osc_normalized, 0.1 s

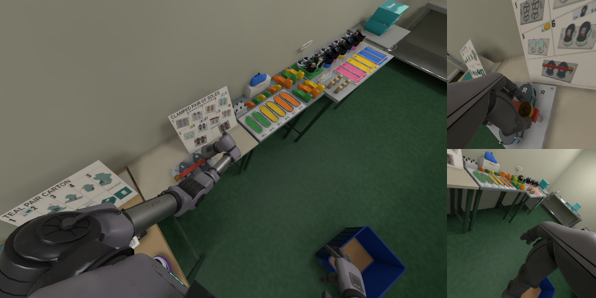R 296 -373 251, 0 0 -100, 100 0 0, 96, tips 15 -12 123, 26 105 124, 5 106 125, -16 106 122, -40 102 103. L 485 307 97, 0 0 -100, 50 -87 0, 15, tips 15 -26 124, 22 -66 126, 5 -45 63, -12 -43 56, -28 -40 50. Base. Head 32 64. Camera 213 33 949, 37 23 -90, 53 -85 0

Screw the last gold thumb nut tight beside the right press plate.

[0.000, 0.000, 0.000, 0.000, 0.000, 0.000, -1.00, 0.000, 0.000, 0.000, 0.000, 0.000, 0.000, 0.000, 0.000, 0.000, 0.000, 0.000, 0.000, 0.000, 0.000, 0.000, 0.005, 0.003, 0.001, 0.002, 0.001, -0.028, 0.99, -0.006, 0.038, 0.006, 0.006, -0.037, 0.013, 0.000, 0.000, 0.000, 0.000, 0.000, 0.000, 0.000, 0.000, 0.000, 0.000, 0.000, 0.000, 0.000, 0.000]
